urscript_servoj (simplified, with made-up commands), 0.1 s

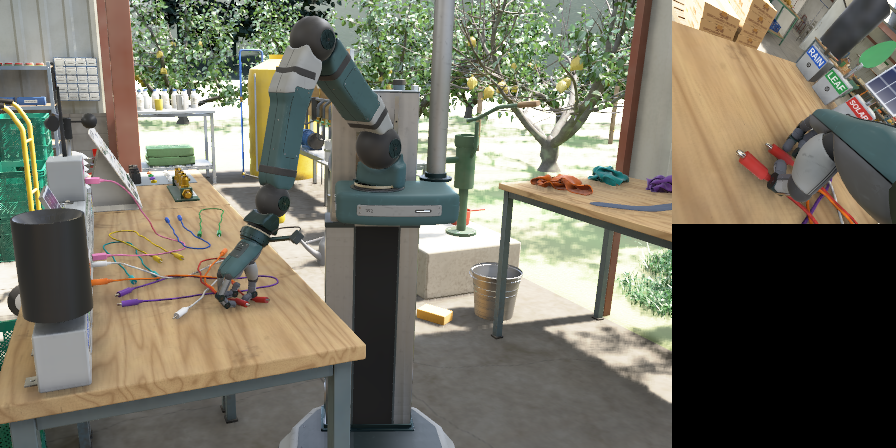R joints 45 37 130 -23 0, 402 -317 -4, 0 0 -100, 71 -70 0, 7, tips 17 31 107, 18 62 108, 6 44 75. Torso joints 657. Base. Camera 1569 -142 482, -97 2 -25, 2 100 1
servoj([0.7806, 0.6408, 2.2634, -0.4080, 0.0022])
rq_move(235)
set_thumb([0.017, 0.031, 0.107])
set_index([0.018, 0.062, 0.108])
set_middle([0.006, 0.044, 0.075])
set_torso([0.657])
set_base([0.000, 0.000, 0.0000])

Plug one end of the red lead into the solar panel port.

servoj([0.7808, 0.6464, 2.2629, -0.4123, 0.0017])
rq_move(247)
set_thumb([0.017, 0.033, 0.106])
set_index([0.019, 0.057, 0.108])
